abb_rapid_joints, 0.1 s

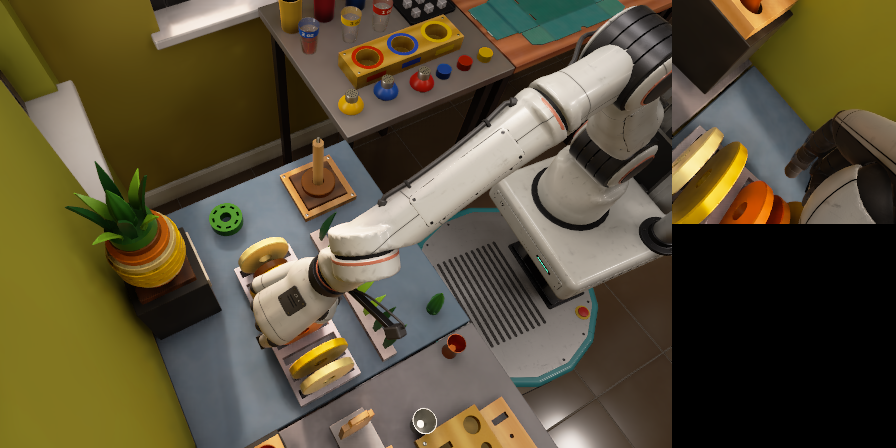R joints -8 26 90 -32 47 -3, 716 47 133, -17 -26 -95, 98 9 -20, 70, tips 21 4 177, 21 129 178, 9 62 105, -14 57 93, -31 56 84. Torso joints 461. Base. Camera 793 313 982, -22 -43 -88, -92 39 4
MoveAbsJ [-8.1,25.6,89.7,-31.6,46.9,-3.3], vmax, fine, tool0;
g_MoveTo 70.0;
Set_thumb [21.1,4.2,176.6];
Set_index [20.9,128.8,177.8];
Set_middle [9.1,62.1,105.3];
Set_ring [-13.8,57.3,93.3];
Set_little [-30.5,55.8,84.4];
Set_torso [461.3];
Set_base [0.0,0.0,0.0];

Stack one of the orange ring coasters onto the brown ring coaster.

MoveAbsJ [-10.2,27.7,91.6,-40.3,44.4,4.6], vmax, fine, tool0;
Set_thumb [21.2,4.4,176.6];
Set_index [20.9,128.1,177.8];
Set_middle [9.1,62.0,104.7];
Set_ring [-13.9,57.2,93.2];
Set_little [-30.1,55.3,83.8];
Set_base [0.0,-0.1,0.0];
